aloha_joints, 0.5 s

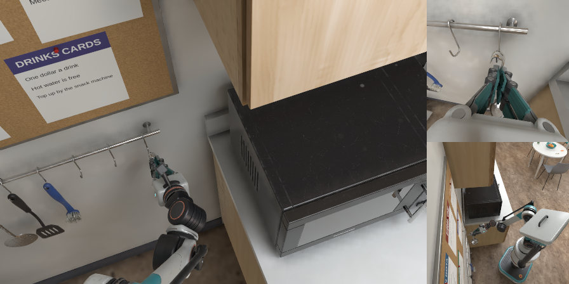R joints -13 19 151 53 48 129, 571 277 966, 52 73 -45, 74 -64 -19, 3. Torso joints 15. Camera 155 -190 2113, 42 26 -87, 43 -90 -6
[-0.221, 0.323, 2.635, 0.927, 0.844, 2.246, 0.03, 0.015]

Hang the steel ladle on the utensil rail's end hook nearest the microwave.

[-0.264, 0.394, 2.642, 0.900, 0.814, 2.283, 0.00, 0.015]
